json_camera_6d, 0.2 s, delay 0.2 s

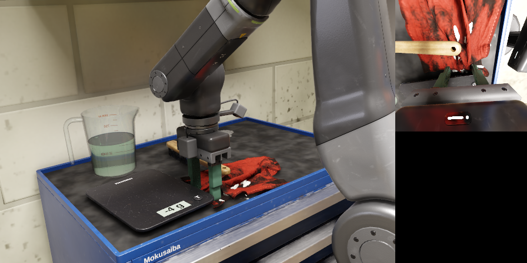R 15 113 773, 6 96 28, 59 19 -78, 52. Camera 343, -6 -96 -28
{"arm": {"position": [0.015, 0.113, 0.773], "rotation": [0.805, -0.211, 0.555, 0.591, 0.192, -0.784], "gripper": 0.052}}

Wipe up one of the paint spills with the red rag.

{"arm": {"position": [0.014, 0.116, 0.775], "rotation": [0.805, -0.206, 0.556, 0.591, 0.197, -0.782], "gripper": 0.092}}
